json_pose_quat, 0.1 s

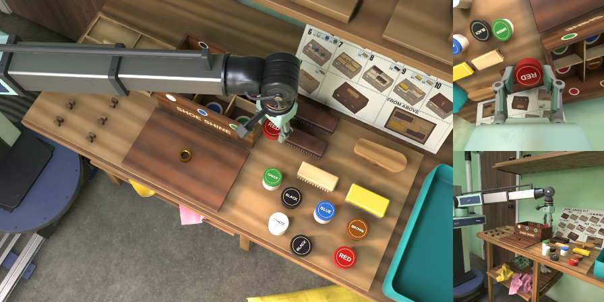R 843 287 159, 1 0 -100, -94 33 -1, 50. Base. Camera 988 -167 1236, -18 31 -93, 89 46 -2
{"arm": {"position": [0.843, 0.287, 0.159], "rotation": [0.001, -0.579, 0.815, -0.003], "gripper": 0.050}, "base": [0.000, 0.000, 0.000]}

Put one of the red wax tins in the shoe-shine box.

{"arm": {"position": [0.802, 0.336, 0.165], "rotation": [0.001, -0.510, 0.860, -0.003], "gripper": 0.036}}
